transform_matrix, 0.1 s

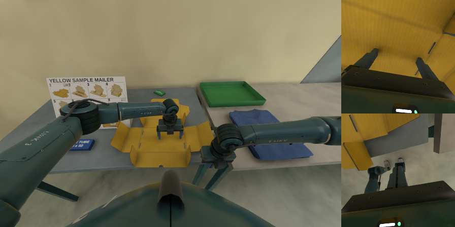R 317 -164 57, 2 3 -100, 4 -100 -3, 2. L 485 4 21, -1 0 -100, 4 -100 0, 104. Base. Head 0 43. Camera 113 2 543, 73 0 -68, 0 -100 0
right matrix: 0.999 0.038 0.017 0.317 0.038 -0.999 0.029 -0.164 0.018 -0.029 -0.999 0.057; gripper: 0.002
left matrix: 0.999 0.041 -0.009 0.485 0.041 -0.999 0.002 0.004 -0.009 -0.002 -1.000 0.021; gripper: 0.104
base: 0.000 0.000 0.000
head: 0.001 0.749

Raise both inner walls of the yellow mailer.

right matrix: 0.996 0.005 0.092 0.342 -0.019 -0.966 0.259 -0.205 0.090 -0.260 -0.961 0.091; gripper: 0.021
left matrix: 1.000 0.014 0.017 0.486 0.015 -0.999 -0.033 0.030 0.016 0.034 -0.999 0.069; gripper: 0.101
